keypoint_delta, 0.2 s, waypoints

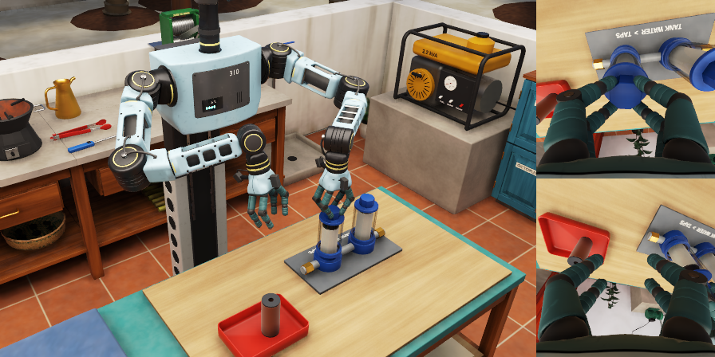R 21 813 1118, 25 95 -17, 57 0 82, 53, tips 19 -35 131, 19 34 131, -19 34 131, -19 -34 131. L 193 845 1199, 0 100 0, 89 0 46, 18, tips 19 17 130, 19 -18 130, -19 -17 130, -19 17 130. Base. Camera 1065, 1 53 85, 100 -1 0

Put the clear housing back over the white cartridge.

R500500500500500500500500500t500500500i500500500m500500500r500500500 L499505501486500492512500506t497469482i506547458m507546460r506453458 B500500500
